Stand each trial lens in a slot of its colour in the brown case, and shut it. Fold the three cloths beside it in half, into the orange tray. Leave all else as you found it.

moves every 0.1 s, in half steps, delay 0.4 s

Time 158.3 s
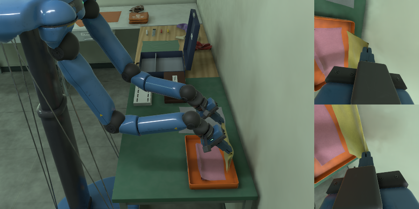C534 R562731492570571500571430499002e442697505 L563732542570572499572430500002e455684587

R500506500 L500506500
R500502500
hold
hold
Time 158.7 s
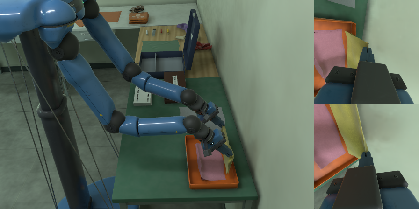C534 R563736492571571499571429500002e443697505 L564736542571571499571429499002e456683586

hold
hold
hold
R498498499
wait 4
R500502500 L498502499
R498506499 L497506501
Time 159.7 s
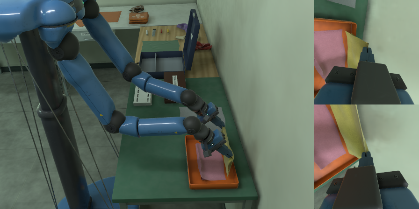C534 R563737492571571499571429500002e443697505 L564737542571571499571429499002e456683586

R496510500 L496510500
R495514502 L496514500
R493516501 L493516501
R491520500 L491518500
R489522499 L488522500
R488520500 L488522500
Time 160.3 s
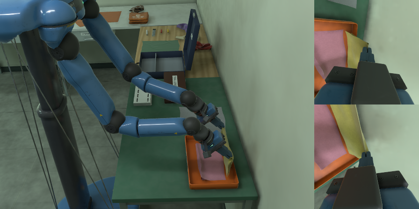C534 R563738492571571499571429500002e442697505 L563738542571571499571429499002e456683586

R484520500 L486520501
R481520501 L481518501
R481516501 L479518500
R481516501 L479518500
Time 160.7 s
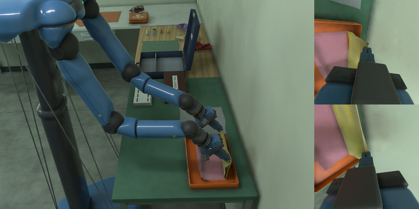C534 R561742492571571499571429500002e440697505 L562743542571571499571429499002e455684586

R479518500 L481516501
R479516500 L481516501
R481516501 L481516501
R481518501 L481516501
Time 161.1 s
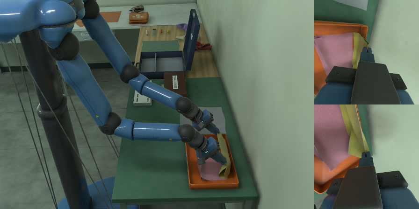C534 R557747492571571499571429500002e437699506 L558747542571571499571429499002e453686587

R481518501 L479518500
R479516500 L479518500
R479516500 L479516500
R479516500 L479516500
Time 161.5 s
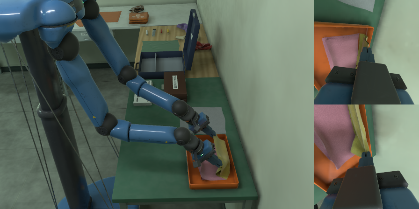C534 R553751492571571499571429500002e433700506 L554751542571571499571429499002e450688588

R479516500 L479516500
R479516500 L479514500
R479514500 L478514502
R478516499 L478516502
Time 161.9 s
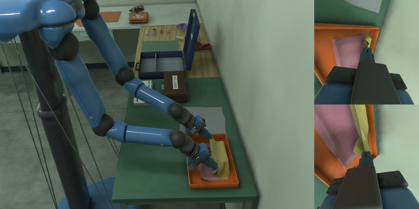C534 R548755492571571499571429500002e429701507 L549755542571571499571429499002e447690589

R479514500 L479516500
R479514500 L479516500
R479516500 L478516502
R481514501 L481512501
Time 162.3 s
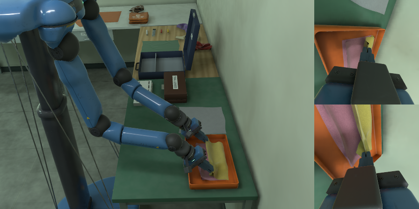C534 R544758492571571499571429500002e425702507 L545759542571571499571429499002e443692590

R483512502 L484510500
R486508501 L486510501
R491506500 L488508500
R494504499 L494504499
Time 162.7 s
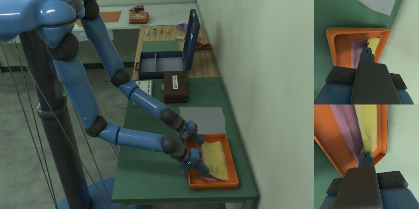C534 R539762492571571499571429500002e421703508 L540762543571571499571429499002e440694591

hold
hold
hold
hold
